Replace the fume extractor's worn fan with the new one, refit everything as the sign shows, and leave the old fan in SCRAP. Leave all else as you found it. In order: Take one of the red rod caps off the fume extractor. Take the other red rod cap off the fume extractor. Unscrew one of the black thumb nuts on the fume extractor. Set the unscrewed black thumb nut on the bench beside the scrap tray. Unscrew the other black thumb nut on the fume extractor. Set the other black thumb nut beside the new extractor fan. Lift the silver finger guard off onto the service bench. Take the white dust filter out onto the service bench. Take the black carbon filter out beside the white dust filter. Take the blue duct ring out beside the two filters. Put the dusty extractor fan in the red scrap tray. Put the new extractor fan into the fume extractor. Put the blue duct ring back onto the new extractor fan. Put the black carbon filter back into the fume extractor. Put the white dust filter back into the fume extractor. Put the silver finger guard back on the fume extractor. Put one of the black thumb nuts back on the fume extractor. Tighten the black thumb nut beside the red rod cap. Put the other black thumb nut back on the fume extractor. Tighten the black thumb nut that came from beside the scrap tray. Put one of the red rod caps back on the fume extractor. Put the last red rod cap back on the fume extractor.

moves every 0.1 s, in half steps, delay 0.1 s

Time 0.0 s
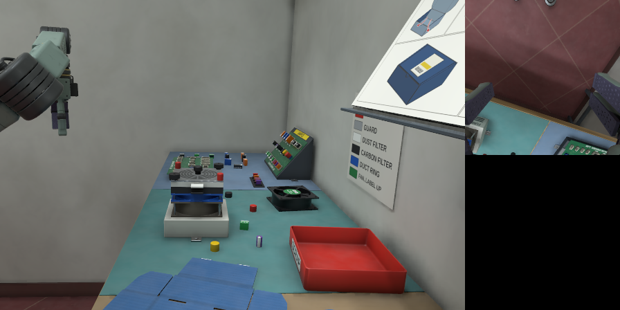C512 R382542499500600500455500589120e407509417

hold
B503501497
B512503489
B525506478
B538509467
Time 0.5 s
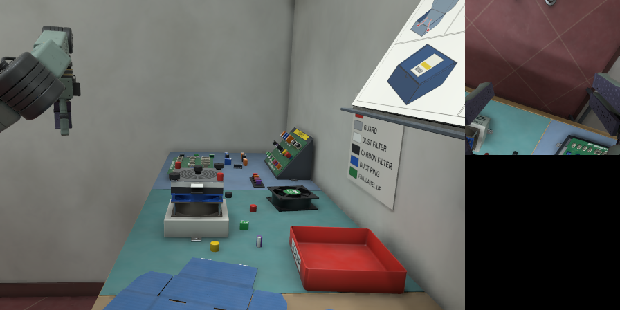C512 R386542499500600500457500590120e408508416

B548512458
B555513451
B560514446
B564514442
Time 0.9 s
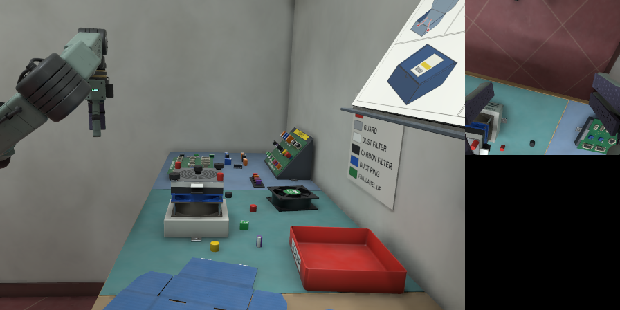C512 R411542499500600500469500595120e421509414

B564514443
B562513445
B556512451
B548511457
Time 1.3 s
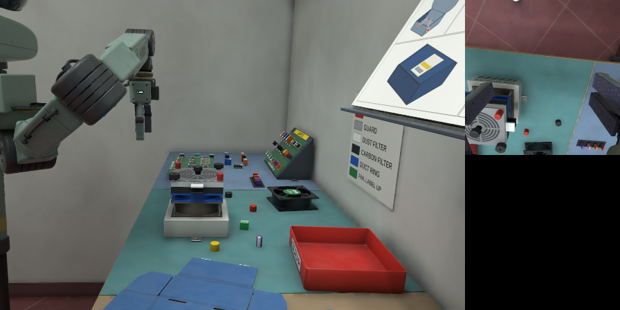C512 R443542493500600500485500599120e439509408

B537509466
B525506477
B513503488
hold
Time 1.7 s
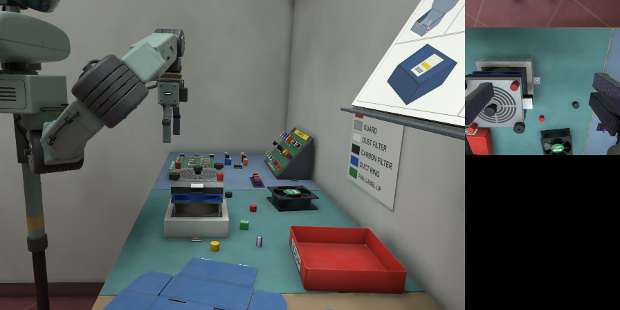C512 R460542488500600500494500600120e450509402

hold
hold
hold
hold
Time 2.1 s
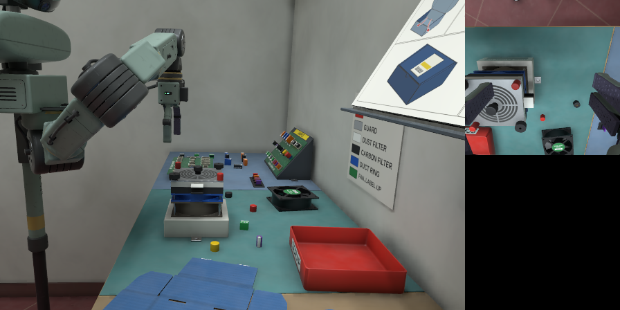C512 R460542487500600500494500600120e450509402

hold
R509494491500500500460
R518488480500500500460
R532480465500500500460
R544474454500500500460e483510480
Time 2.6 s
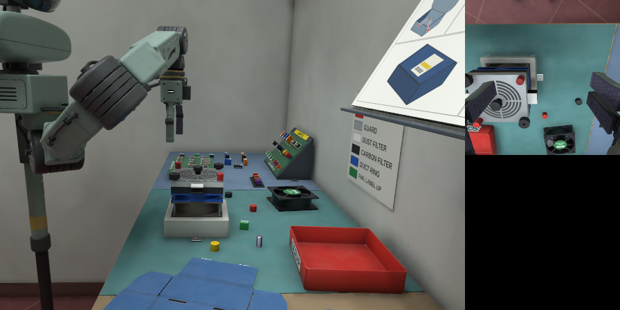C512 R463540485500600500494500600112e449509401

R549472448500500500460e467492477
R547472449500500500460e463486479
R539476458499500498460e476492487
R526486474499500498460e491500494
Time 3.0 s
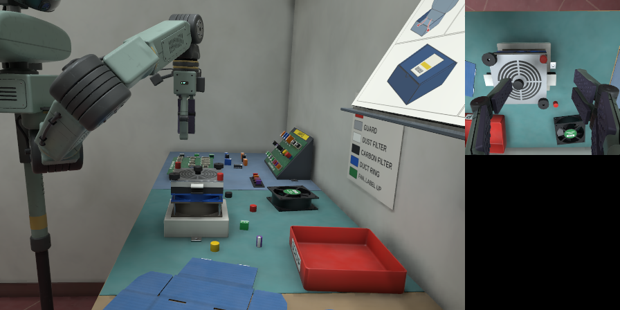C512 R473534474500600501494499600077e444509397

R512494489499500498461
hold
hold
R500500500
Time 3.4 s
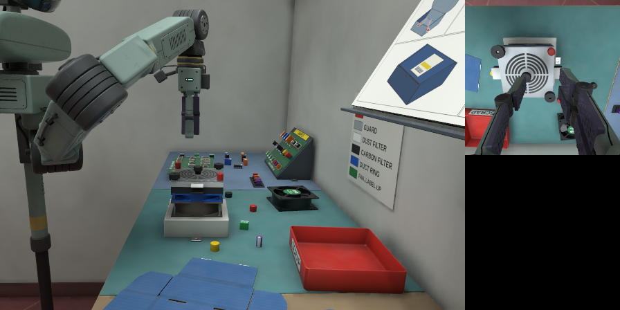C512 R475533472500600500494500600041e443509396

R500502500
R491514504
R480530509
R469550515
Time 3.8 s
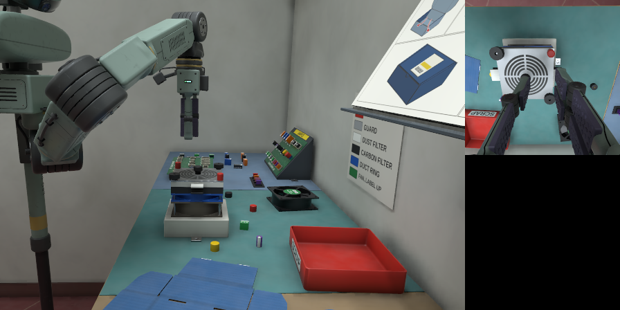C512 R474535472500600500494500600034e443510396

R463564517
R472566513
R485564506501500502500e499524488
R496550501
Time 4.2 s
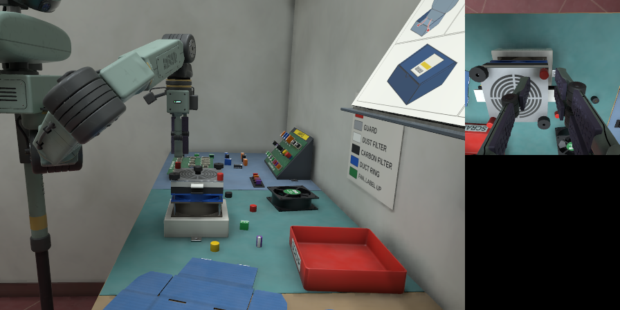C512 R468548475501600500494500600034e443514393

R500532500
R498514501
R500504500
R500500500
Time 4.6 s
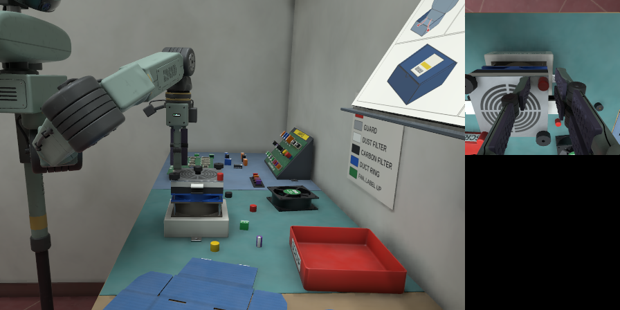C512 R467554475500600500494500600034e443517392

R500500500500500500474
hold
hold
hold
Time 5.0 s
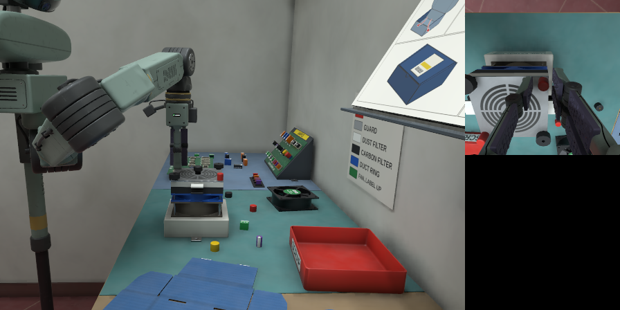C512 R467554475500600500494500600023e443518392

hold
hold
hold
hold
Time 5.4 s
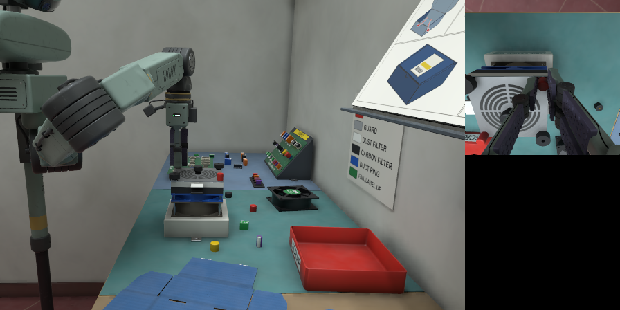C512 R467554475500600500494500600014e443517392

hold
R502496499
R502492499
R502490499
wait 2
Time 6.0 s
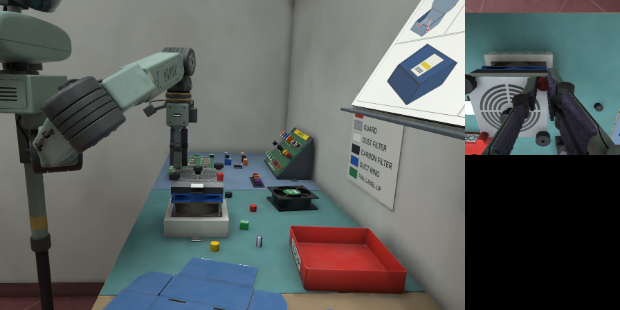C512 R467554475500600500494500600014e443518392

R502482499
R503472500
R510460507500504500500
R524460517500510500500
R552476534500518500500
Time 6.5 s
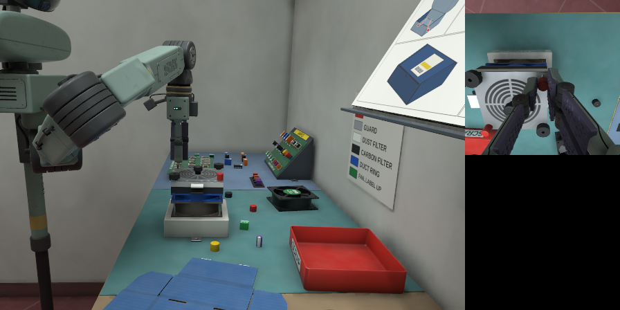C512 R468549476500600500495500600014e443515393

R576500552500526500500e541464554
R588514562500530500500
R588520562500532497500
R583534558500530497500
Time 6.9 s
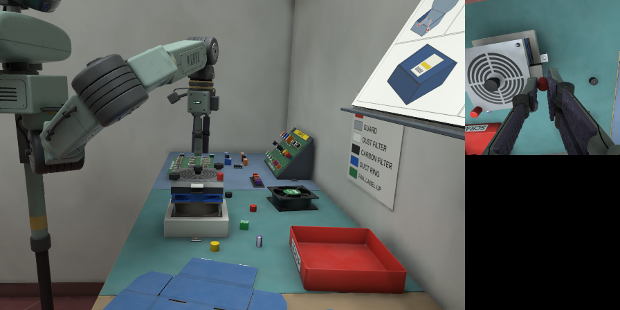C512 R482547485499600500512500599014e451508404

R579550552500528497500e562530552
R573562551500526497500e562546546
R570570551500524497500
R569574549500524497500
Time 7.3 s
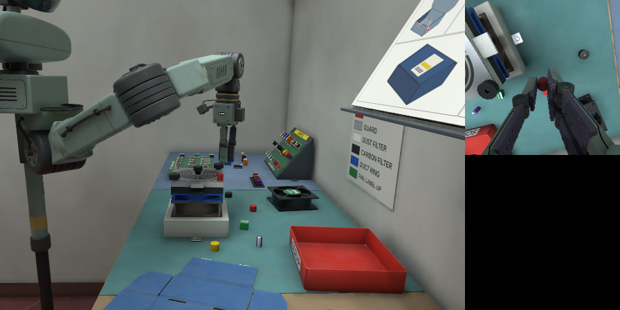C512 R499556497499600500532501595014e464512416

R568576547500524497500
R562578542502522499500
R552584534502518499500
R531580522
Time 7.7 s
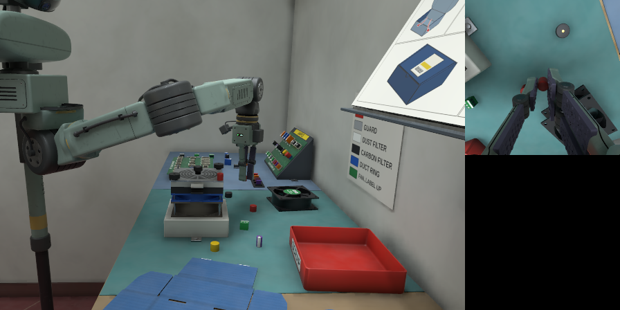C512 R513572506499600499548501588014e473518427

R511568509500504497500
R501550502
R499530498
R497516500
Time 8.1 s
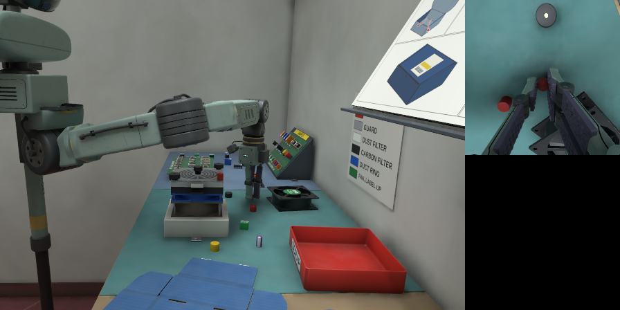C512 R517586509500600499552501585014e476525429

hold
R500502500
hold
R500502500500500500520
hold
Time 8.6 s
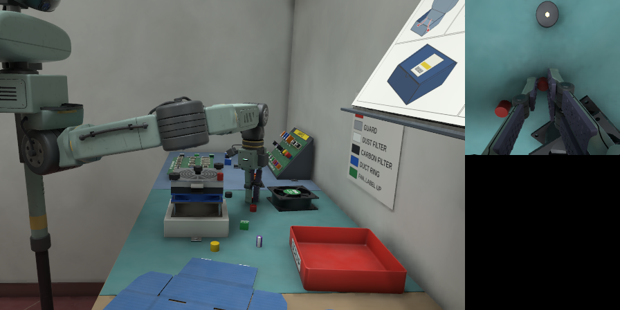C512 R517588509500600500552500585014e476526429

hold
hold
hold
hold
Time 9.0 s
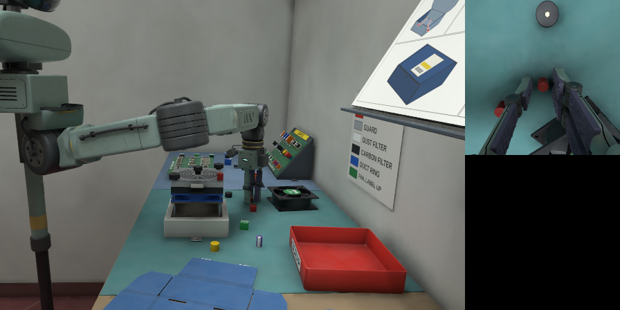C512 R517588509500600500552500585032e476526429

hold
hold
R500482500
R499460498
R497432492
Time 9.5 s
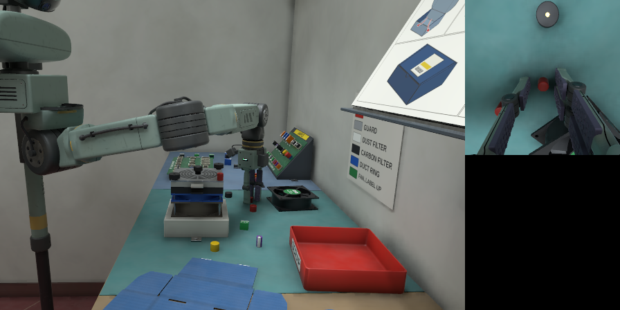C512 R517587509500600500552500585034e476525429

R494414482
R487410465
R480412448
R478416437
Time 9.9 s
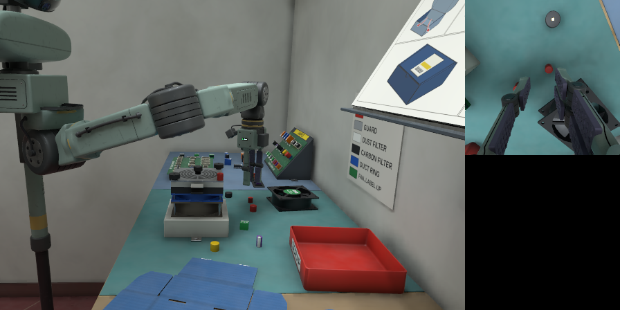C512 R515570505501600500552500585034e473517426

R476418436
R474426433
R473434424
R470454413
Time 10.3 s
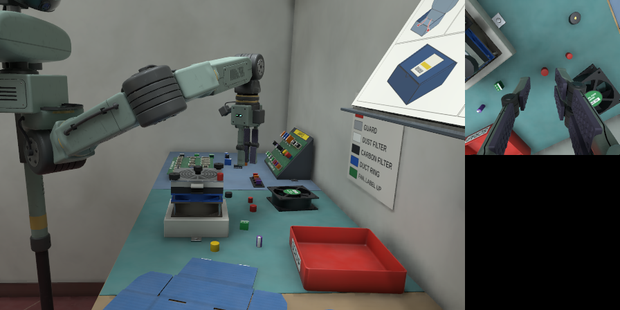C512 R510553492501600500552500585034e464510416

R464472405
R464484401
R464486401
R465488402e431508441
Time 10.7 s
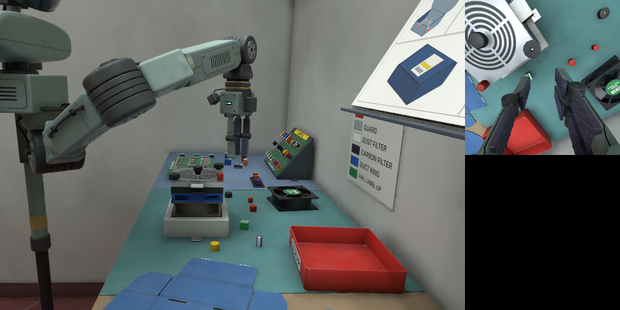C512 R503546472501600500552500585034e451510402

R468490410
R473492428
R482494451
R491498474
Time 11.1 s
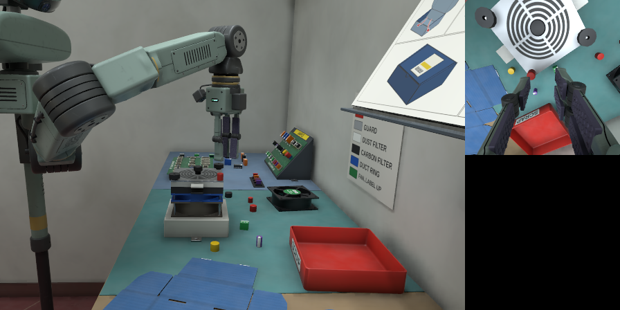C512 R496543454501600500552499585034e438512391

hold
R500500500
hold
R500502500
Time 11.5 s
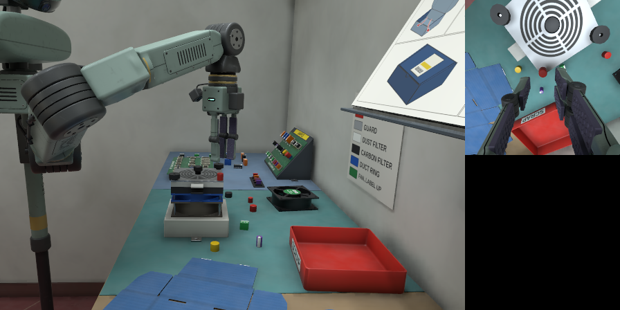C512 R495543451500600500552500585034e436513390

R500514500
R498528501
R498540501
R500546500
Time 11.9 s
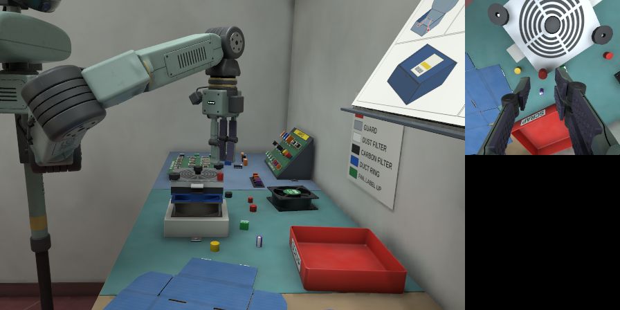C512 R495546451500600500552500585034e436514389

R500538500
R500526500
R500512500
R500504500
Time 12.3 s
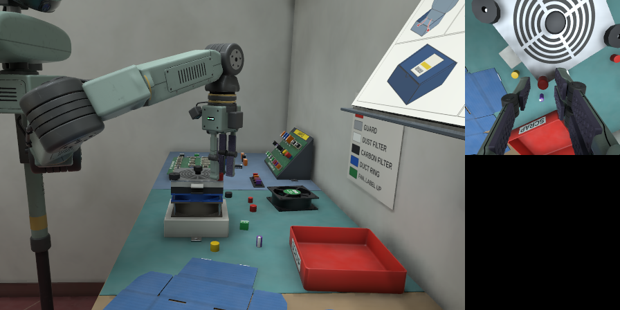C512 R495554451500600500552500585034e436518388

hold
R500500500500500500474
hold
hold
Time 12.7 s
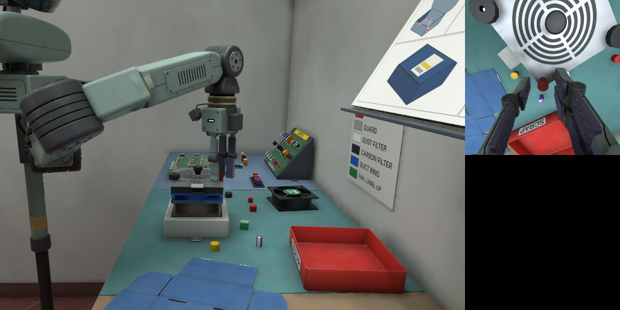C512 R495554451500600500552500585032e436518387

hold
hold
hold
hold
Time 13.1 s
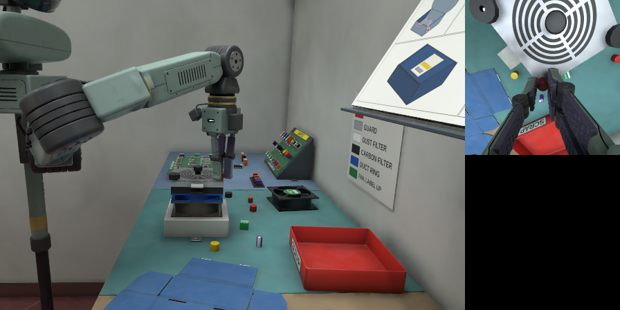C512 R495554451500600500552500585014e436518387

hold
R500498500
R500494500
R500492500
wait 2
R500482500
R501470502
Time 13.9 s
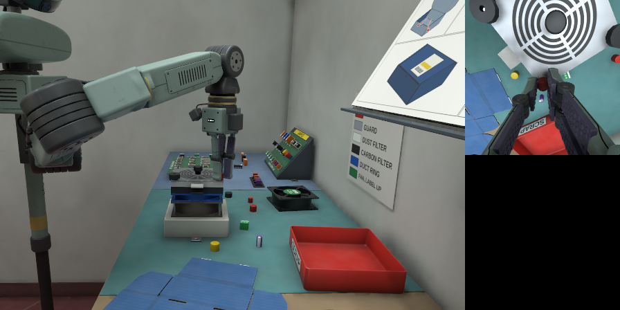C512 R495554451500600499552501585014e436518388

R512458504500506500500
R529468506500514500500
R560496511501530502500
R583528520500540500500
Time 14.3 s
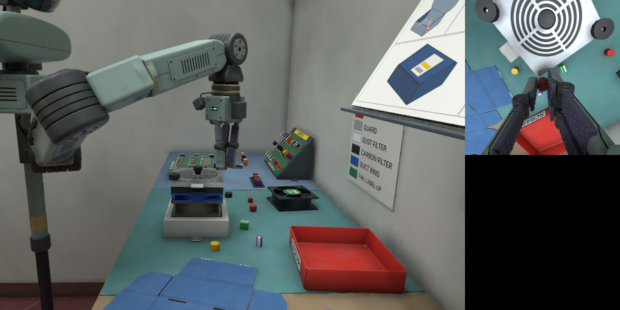C512 R498547452500600500556500583014e438514390

R588558521499542498500
R583576520499540498500
R579584518500538497500
R576588517500536497500
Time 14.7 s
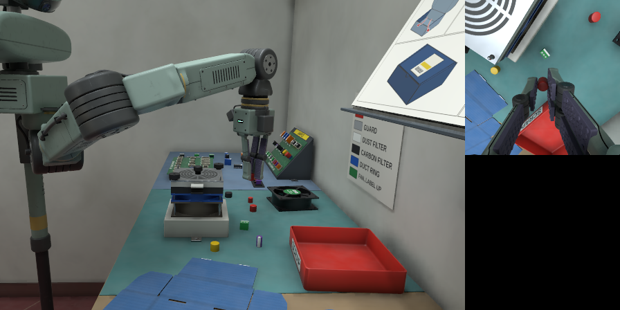C512 R515557456499600500578501563014e449515398

R569592515500534497500
R558594513500528497500
R535586507500518497500
R515576504
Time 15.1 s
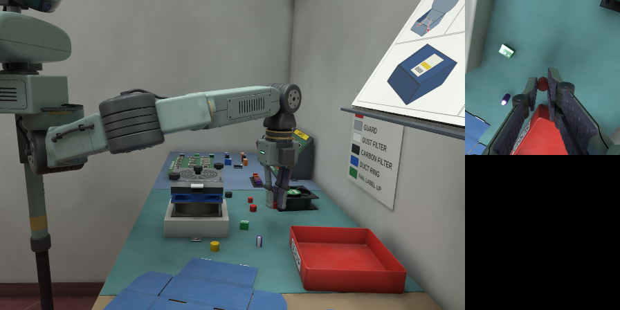C512 R530575459499600500590501543014e459523403

R501554502
R498534501
R499516498
R500506500
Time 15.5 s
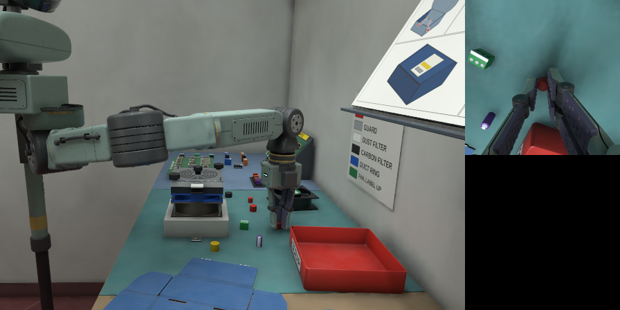C512 R531587459500600500592500540014e461529403

hold
R500502500
R500502500500500500520
hold
hold
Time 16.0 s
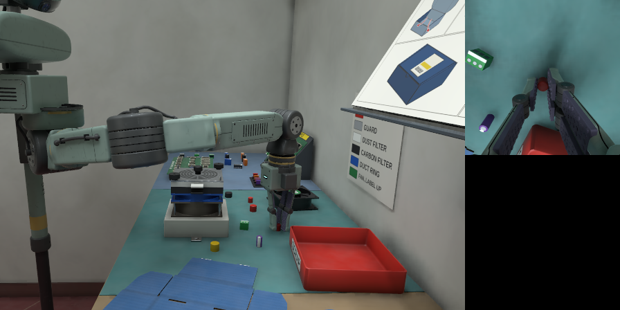C512 R531588459500600500592500540014e460529403

hold
hold
hold
hold
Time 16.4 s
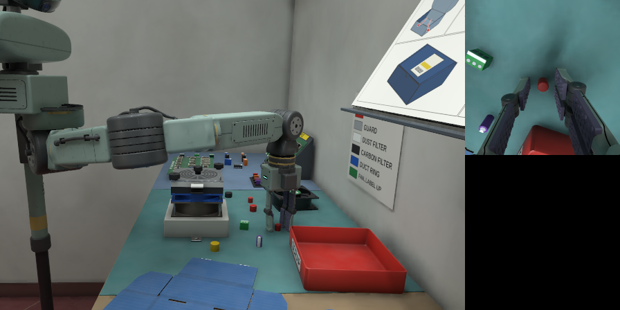C512 R531588459500600500592500540034e460529403

hold
R500482500
R497458500500504500503
R486432498500522500500e487454502
R472416495500546500500
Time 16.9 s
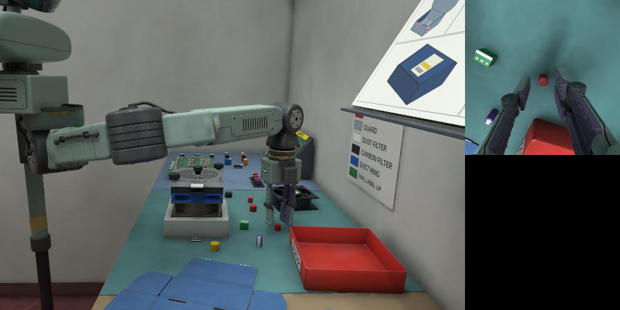C512 R531582459500600500593500537035e460527403

R458414493500572500500
R447422491501590502500
R443426492501596502500e460460482
R443428492500596503500e461468483
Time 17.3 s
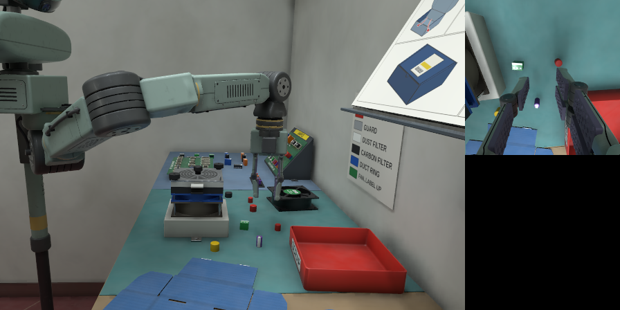C512 R521565457501600500599499483037e453514401

R444434491501598502500e464480481
R444442491501598502500e460478482
R441456490501598502500e463488479
R443470492500598503500e460484482
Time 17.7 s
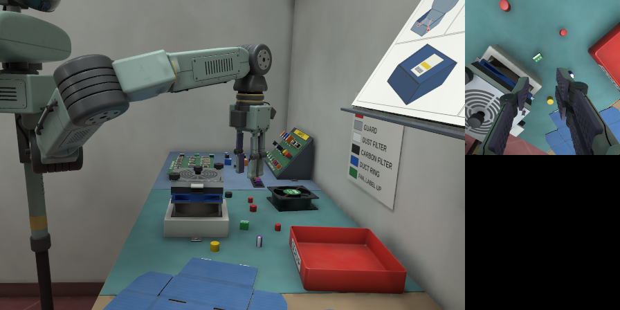C512 R510551456501600500564500423037e444509397

R444482491500598503500e463496479
R444488491500598500500e457490481
R444490491501598502500e459498477
R441490490501600502500e453488482
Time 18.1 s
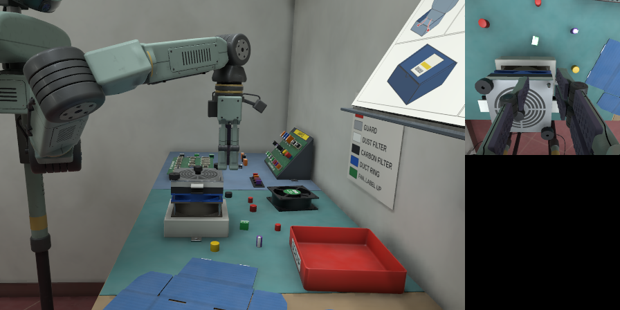C512 R497548454501600500498500400037e435507393

R444492491501596502500e457496481
R441492490501598502500e462506481
R444492491501598502500e463510479
R444492491500598503500e469514480
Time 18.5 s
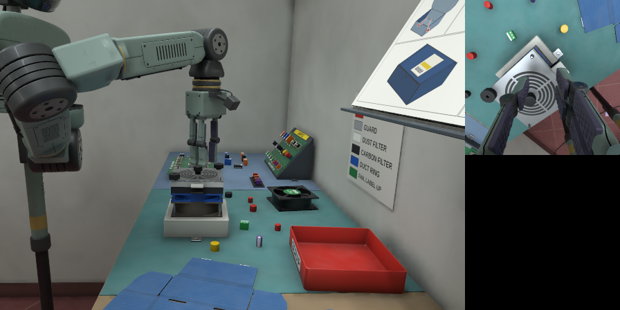C512 R485546452501600500433501426037e426506388

R443490492500598503500e469516480
R444492491500598500500e464512484
R450492492500588500500e464506487
R458494493501574502500e467500492
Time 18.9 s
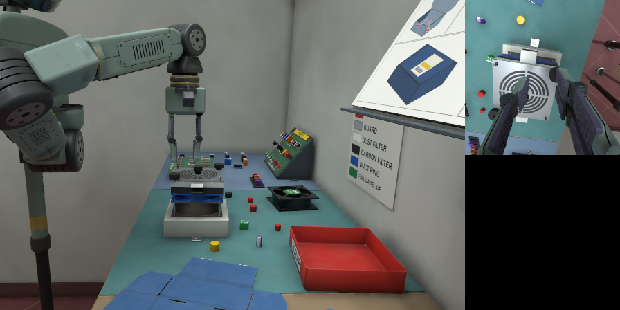C512 R473544450501600500401501487037e418508384

R478496496501542502500e480496497
hold
R500500500
hold
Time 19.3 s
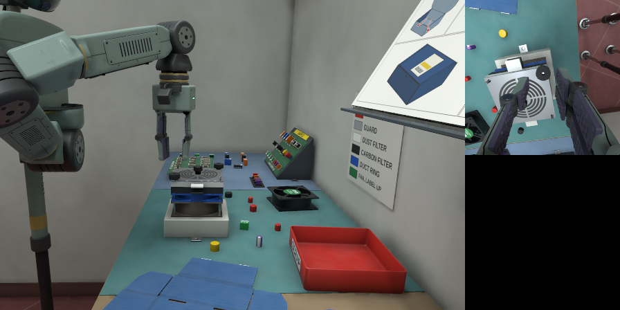C512 R469543449501600500401501512037e413508383

R500502500
R500514500
R498528501
R499540498
R499546498
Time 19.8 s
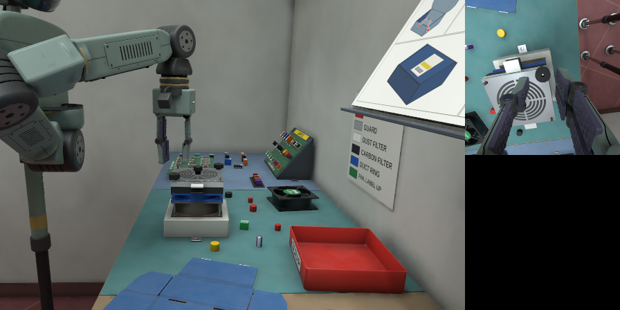C512 R469546449500600500401500512037e413509383

R500540500
R500528500
R500512500
R500504500
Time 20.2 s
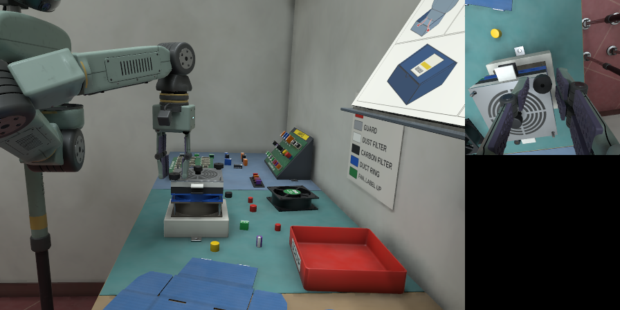C512 R469554449500600500401500512037e413512381

hold
R500500500500500500477
hold
hold
hold
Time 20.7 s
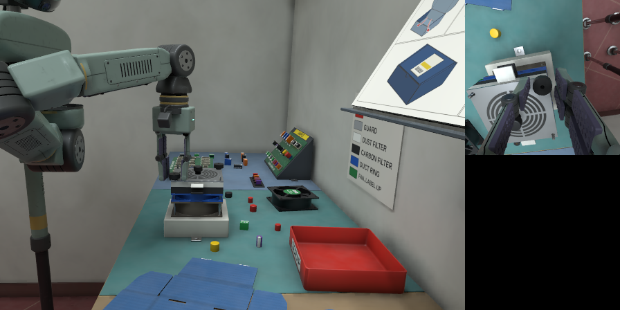C512 R469555449500600500401500512031e413513381

hold
hold
hold
hold
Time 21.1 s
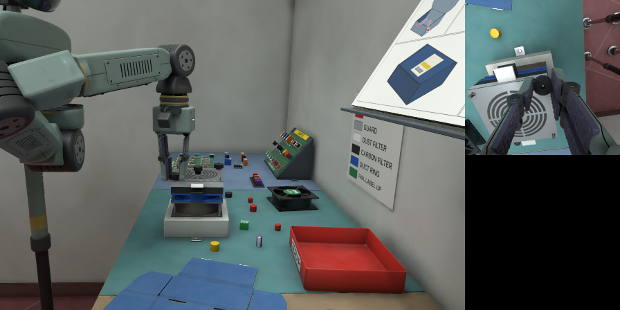C512 R469555449501600500401501512023e413513381

hold
hold
R498500501500490500500
R498500501500476500500
R498500501498464501500e519522496
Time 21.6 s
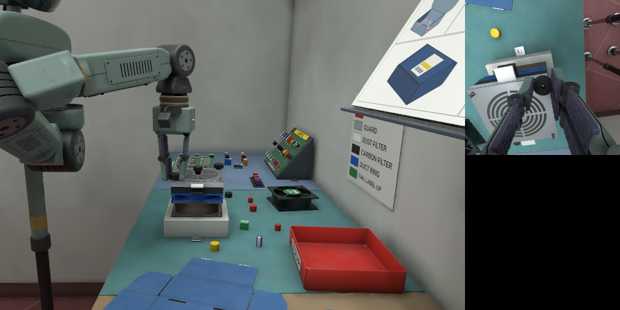C512 R469555449501600500400501510023e413513381

R500500500498458501500
R500500500501448502500e504506499
R500500500501436502500
R498500501500420500500e504504499
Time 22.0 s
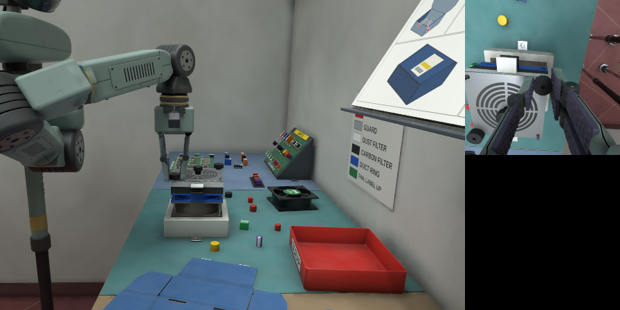C512 R469555449500600500402500480023e415517380

R498500501500408500500e498496501
R500500500500402500500e497494502
R499500498500398500500e500502500
R499500498500394500500e504506499
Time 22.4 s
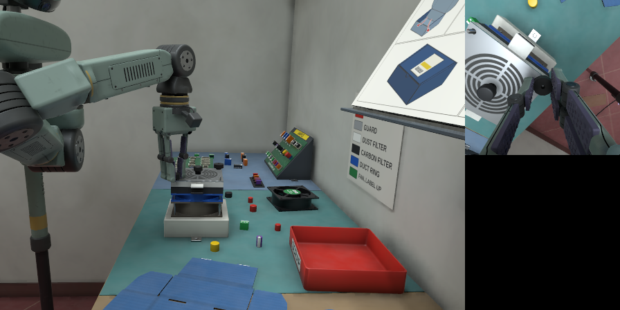C512 R469555449500600500433500426023e415517380

R499500498500392500500e504506499
R499500498500394500500e503504500
R499500498500394500500e498498501
R499500498500392500500e498496501
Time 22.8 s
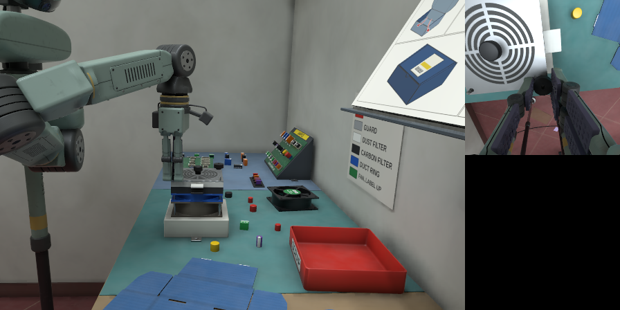C512 R469555449500600500504500400023e416518380

R499500498500394500500e500500500
R499500498500394500500e502504499
R502500499500394500500e497498500
R502500499500392500500e496494501
